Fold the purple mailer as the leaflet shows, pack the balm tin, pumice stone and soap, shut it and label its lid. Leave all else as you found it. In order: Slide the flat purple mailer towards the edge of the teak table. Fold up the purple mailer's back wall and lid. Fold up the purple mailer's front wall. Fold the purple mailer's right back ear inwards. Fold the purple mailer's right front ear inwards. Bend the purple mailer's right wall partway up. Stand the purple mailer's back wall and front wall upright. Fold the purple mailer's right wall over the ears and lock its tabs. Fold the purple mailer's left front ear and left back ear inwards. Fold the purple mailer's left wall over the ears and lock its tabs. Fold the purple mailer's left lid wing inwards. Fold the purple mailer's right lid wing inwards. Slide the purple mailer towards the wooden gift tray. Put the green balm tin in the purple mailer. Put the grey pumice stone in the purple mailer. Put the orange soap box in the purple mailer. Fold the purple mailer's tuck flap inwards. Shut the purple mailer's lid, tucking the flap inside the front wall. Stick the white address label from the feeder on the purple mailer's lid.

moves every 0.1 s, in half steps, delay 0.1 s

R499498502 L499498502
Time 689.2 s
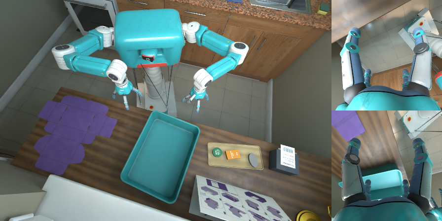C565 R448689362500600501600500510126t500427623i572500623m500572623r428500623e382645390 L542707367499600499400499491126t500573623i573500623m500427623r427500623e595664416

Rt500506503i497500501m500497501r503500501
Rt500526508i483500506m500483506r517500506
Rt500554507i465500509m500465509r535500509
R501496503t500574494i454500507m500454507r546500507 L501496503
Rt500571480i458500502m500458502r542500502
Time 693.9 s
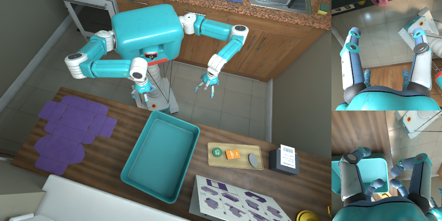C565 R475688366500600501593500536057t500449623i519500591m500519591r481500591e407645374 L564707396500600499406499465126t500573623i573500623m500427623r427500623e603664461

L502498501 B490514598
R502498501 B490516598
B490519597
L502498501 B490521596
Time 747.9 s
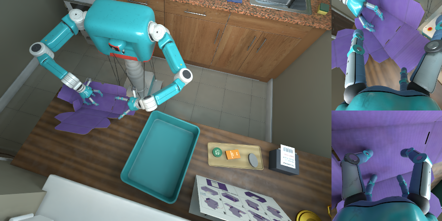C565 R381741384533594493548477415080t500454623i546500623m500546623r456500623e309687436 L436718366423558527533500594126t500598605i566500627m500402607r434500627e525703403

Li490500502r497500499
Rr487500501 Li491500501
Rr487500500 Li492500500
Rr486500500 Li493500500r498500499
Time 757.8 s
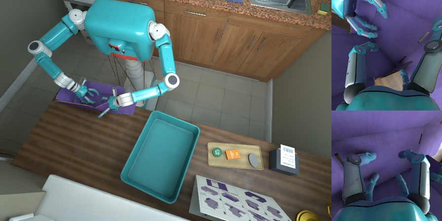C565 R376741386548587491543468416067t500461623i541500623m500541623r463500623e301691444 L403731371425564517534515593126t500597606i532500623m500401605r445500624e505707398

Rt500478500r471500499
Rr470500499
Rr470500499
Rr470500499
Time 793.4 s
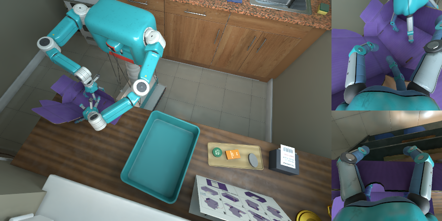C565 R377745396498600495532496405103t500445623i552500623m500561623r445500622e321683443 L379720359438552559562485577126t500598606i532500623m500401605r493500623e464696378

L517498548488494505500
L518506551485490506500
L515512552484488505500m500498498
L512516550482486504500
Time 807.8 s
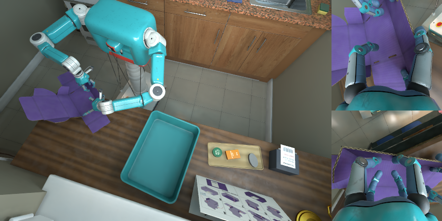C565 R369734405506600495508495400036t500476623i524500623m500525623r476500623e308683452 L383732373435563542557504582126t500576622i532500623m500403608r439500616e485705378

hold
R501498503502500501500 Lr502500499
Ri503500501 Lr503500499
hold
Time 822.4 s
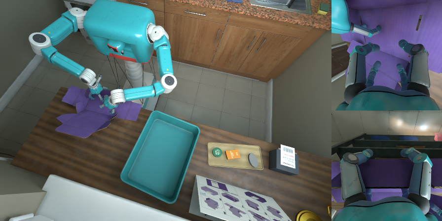C565 R386744395499600498550499414079t500454623i547500623m500546622r453500623e327663428 L407725367444581517574539555056t500539625i529500623m500470623r456500626e501697388

Rt500499501m500502501 L546464461528488504500t500493498r511500498
L536486460532486504500
Rm500502502 L528500461534486505500
L525506463534486505500
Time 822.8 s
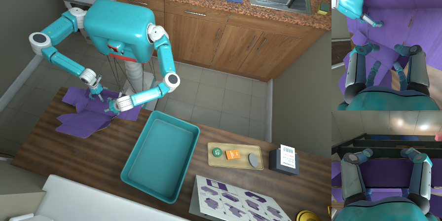C565 R386744394499600498550499413080t500452624i547500623m500546622r453500624e328663428 L417719359439573530566526570046t500530623i529500623m500470623r469500623e504695388

Rm500503502 L525508463534486505500
Rr499500500 L525510463532486504500
Rt500501500 L523510462532486504500
Ri500500501m500504501 L523510462532486504500
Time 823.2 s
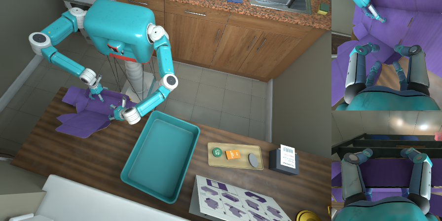C565 R386744394499600498550499413080t500453624i547500623m500545623r453500624e328663428 L422721352434564539559512580046t500530623i529500623m500470623r470500623e502696388

L523510462534486505500
Rt500501499 L523510462532486504500
Ri499500500m500505501 L521510466530486503500
L519508469528488504500
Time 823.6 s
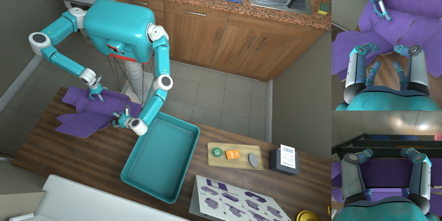C565 R386744394499600498550499413079t500454623i547500624m500545623r453500623e327663428 L427723344427551546550493586046t500530623i529500623m500470623r470500623e494696387

Rr499500500 L516506479521490503500
L508502490
Rm500506501
Rt500499500i500500499
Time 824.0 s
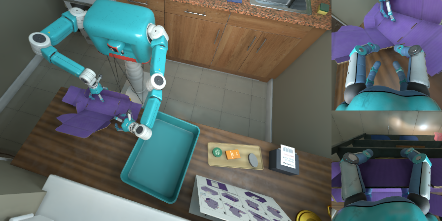C565 R386744394499600498550499413078t500454623i546500624m500545623r453500623e327663428 L429724341424543548545483587046t500530623i529500623m500470623r470500623e484693386

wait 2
Lt500508500i502500500m500492500r507500500
Rm500507501 Lt500528501m500479502r509500502
Rt500500501 Lt500523501m500479501r509500501
Rm500508501 Lt500527498m500479500r509500501
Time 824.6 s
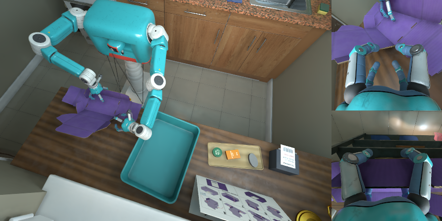C565 R386744394500600498550499413079t500453623i546500623m500545623r453500623e327663428 L429724341424544548545483587062t500539624i530500623m500464624r474500624e484693386

Lt500530492m500480498r509500501
Lt500527491m500484498r510500500
Ri500500501 Lt500521492m500487498r512500498
Rm500509501 Lt500514493m500490498
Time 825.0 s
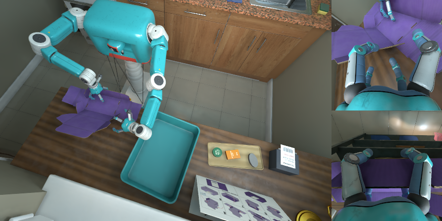C565 R386744394500600498550499413079t500453624i547500623m500546623r453500623e327663428 L429724341424544548545483588123t500575619i531500623m500439624r484500626e484693386

Lt500510495m500492498
Lt500509495m500493499
Rt500500499 Lt500508495m500494499
Rm500510501 Lt500508495m500494499
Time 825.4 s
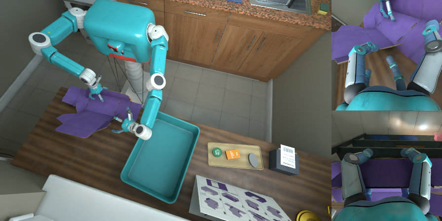C565 R386744394499600498550499414079t500453624i547500624m500546623r453500623e327663428 L429724341424544548545483588126t500590612i531500623m500428622r492500623e484693386

Lt500507494m500494498
Lt500507494m500495498
L487498502t500504496
Ri499500499m500511501 L467496507502502501500m500498499
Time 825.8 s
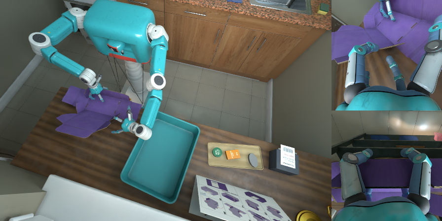C565 R386744394500600498550499414079t500453623i547500624m500546623r453500623e327663428 L429724341424544548545483588126t500598606i531500623m500421620r493500623e484693386

L449494511
L443492512
L449494513499502502500
L454494513
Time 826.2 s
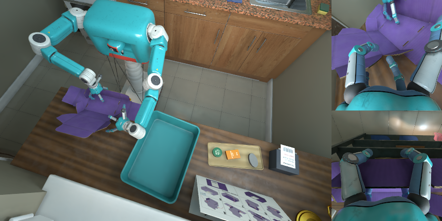C565 R386744394500600498550499414080t500453623i546500623m500546623r453500623e327663428 L420723343424543549546483587126t500600605i531500623m500420619r493500623e479693386

Ri501500500m500512501 L456492514
Rt500501501 L462494516
Ri501500501 L471492520498498499500e532518499
L485488531495496497500m500499500e567526498
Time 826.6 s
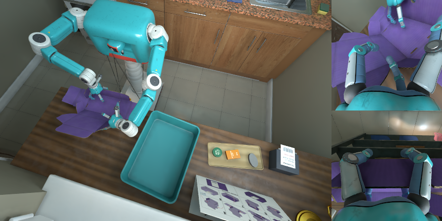C565 R386744394500600498550499414079t500453623i547500623m500546623r453500623e327663428 L410721346424543549547483587126t500600605i531500623m500420619r493500623e478695387

Rm500513501 L499488538493496496500e580526503
Ri499500500 L505488544493496496500m500499500
L506494547491496495500
L510502549489496494500m500501501
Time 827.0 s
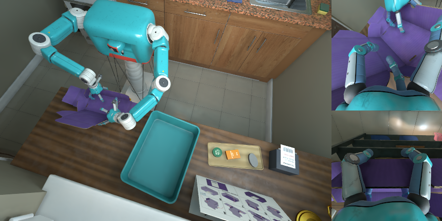C565 R386744395500600498550498414079t500454624i548500623m500546623r453500623e327663428 L409719354424547545544486589126t500600604i531500623m500418619r493500623e493700387

Rt500499500i499500500 L510512549488496493500m500502501
L508516548485496494500m500503502
Rt500499499m500514501 L507518545485496494500m500504502
L506518540485496494500m500504501
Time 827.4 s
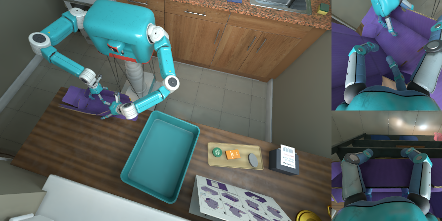C565 R386744395500600498550498414080t500453624i547500623m500546623r453500623e327663428 L411722365425556536539494592126t500600604i531500623m500419619r493500623e509703391

Ri499500500 L504518534486494492500m500501499
Rr501500500 L500518530489492494500
Rm500514500r501500500 L497516521493492496500
Lm500503502
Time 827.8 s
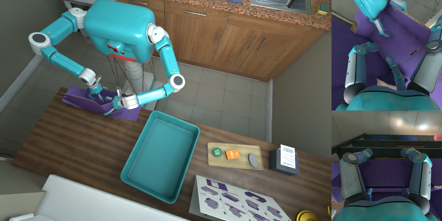C565 R386744395500600498550498413080t500453623i547500623m500546623r453500623e327663428 L412725371426562526534502594126t500600604i531500623m500418617r493500623e514703393

Lm500505504
Rm500515500 L497504501m500507506
hold
Lm500510506
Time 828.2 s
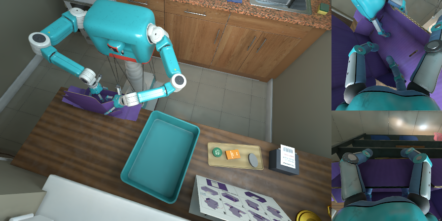C565 R386744395500600498550498414080t500453623i547500623m500546623r453500623e327663428 L412726372426563523532504595126t500600604i531500623m500415617r493500623e515703393

Lm500515508
hold
hold
hold
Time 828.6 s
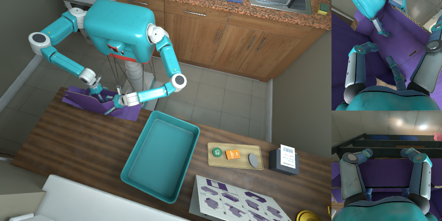C565 R386744395500600498550498413080t500453623i547500623m500546623r453500623e327663428 L413726372425562522531504595126t500601604i531500623m500418619r493500623e516703393

L501512503499516502500
L506518501495524504500
Rm500516500 L504524502494518503500e495510502
L497526505490506501500
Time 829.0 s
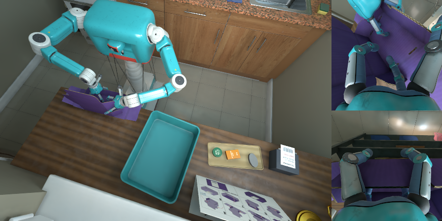C565 R386744395500600498550498413080t500453623i547500623m500546623r453500623e327663428 L414727372426562526539509592126t500601604i531500623m500420620r493500623e516704394

L488520509491492500500
L484516512496482495500
L484516507497486496500
L490512506
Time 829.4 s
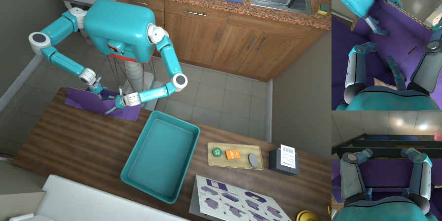C565 R386744395500600498550498413081t500453623i547500623m500547623r453500623e327663428 L413729372425563518533513594126t500602602i531500623m500421621r493500623e518704395

Rm500516499
hold
Ri501500500 L494510503
Rm500512500 L494506499
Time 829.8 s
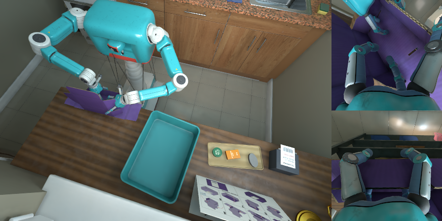C565 R385745395499600498550499413086t500453623i546500623m500552623r454500623e327663428 L413730373424563515530514594126t500602603i531500623m500420620r493500623e518704395

Rm500508500 L497502494
Rm500506501 L499500490501500498500
Rm500505501 L501498489
R499514502m500503501 L500498491502500501500
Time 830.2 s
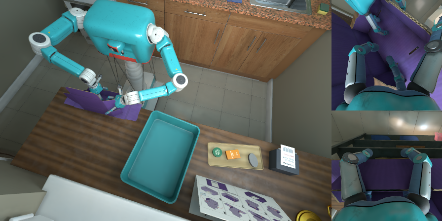C565 R385745395499600498550499413088t500453623i547500623m500554623r454500623e327663428 L413729372424564515530513594126t500601603i531500623m500423622r493500623e518703395

Rm500502501r500500501
Rm500501501 L499498497500500500500
Rm500500501
Rm500498501
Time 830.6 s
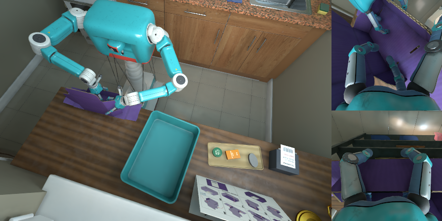C565 R386745395499600498550499413087t500453623i547500623m500553623r454500623e327663428 L413729371424563516530512595126t500601603i531500623m500426624r493500623e518703394

Rm500497501
Rm500496501
Rm500495501 L498500499
Rm500494502 L499500497
Rm500493502 L499500497
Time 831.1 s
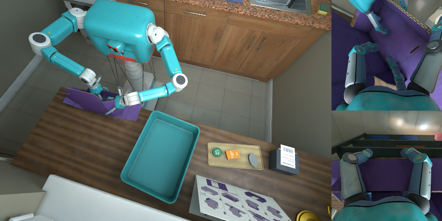C565 R386745394499600498550499413086t500453623i547500623m500552623r453500623e327663428 L413729370424563516530512595126t500601603i531500623m500427624r493500623e518703394

Rm500492501
Rm500491501
Rm500491501
Rm500490501 Lm500489494r491500500
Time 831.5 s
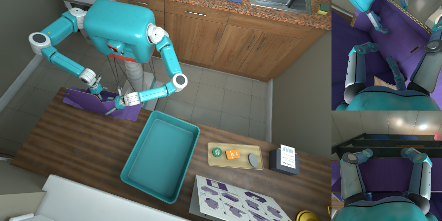C565 R386744394499600498550498413085t500453623i547500623m500551623r453500623e327663428 L413729370424563516530512595126t500601603i531500623m500427624r493500623e518703394

Rm500489501 Lm500483490
Rm500488500 Lm500482488r480500506
Rm500488500 Lm500483487r479500505
Rm500487500 Lm500491493r479500504
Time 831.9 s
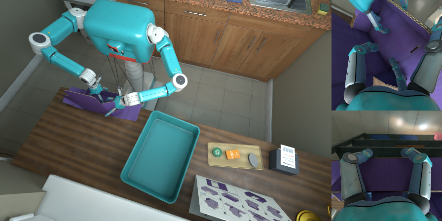C565 R386744394500600498550498413085t500453623i547500623m500551623r453500623e327663428 L413729370424563516530512595126t500601603i531500623m500412615r480500626e517703394

Rm500486500 Lm500498498r478500502
Lm500502502r478500501
Rm500485500 Lr478500499
Lr478500497
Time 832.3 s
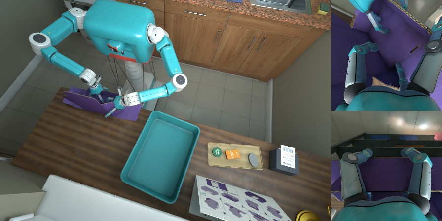C565 R386744394499600498550498413084t500453623i547500623m500550623r453500623e327663428 L413729370424563516530512595126t500601603i531500623m500407611r451500629e517703394

Rm500484500 Lr478500495
Rm500484499
Rm500484499
Rm500484499r501500500
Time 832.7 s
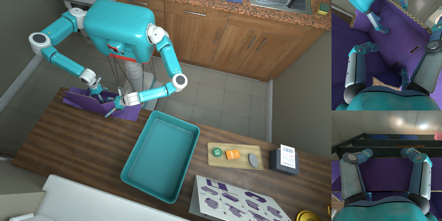C565 R386744394499600498550498413078t500453623i547500623m500544623r453500623e327663428 L413729370424563516530512595126t500601603i531500623m500407612r432500625e517703394

hold
Rm500491500 Lr486500493
Rr501500501 Lt500497502r482500491
Rm500492501 Lt500496503r480500490
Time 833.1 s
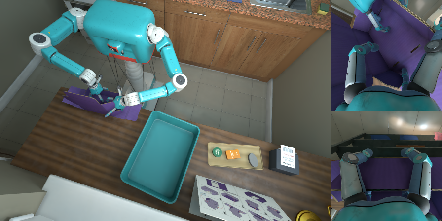C565 R386745394499600498550498413077t500453623i547500623m500543622r453500623e327663428 L413729370424563516530512595126t500601603i531500623m500407612r429500624e517703394

Rm500493501 Lt500495503r480500489
Rm500494501 Lt500495502r480500488
Rm500495501 Lt500495502r480500488
Lt500497501m500505504
